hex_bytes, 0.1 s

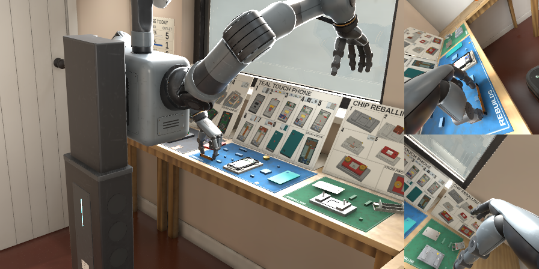R 422 230 1315, 0 100 1, 75 -1 66, 96, tips 17 -13 122, 29 106 123, 6 107 125, -18 107 121. L 46 648 1699, 1 100 1, -78 0 62, 30, tips 17 -15 124, 26 -78 125, 6 -44 75, -13 -40 67. Base. Camera 667, 1 32 95, 100 -3 0

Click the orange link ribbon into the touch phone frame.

80080080080080080000080080080080080080080080080080080080080C8077F9800800800B03800800800800800800800800800800800800800800800
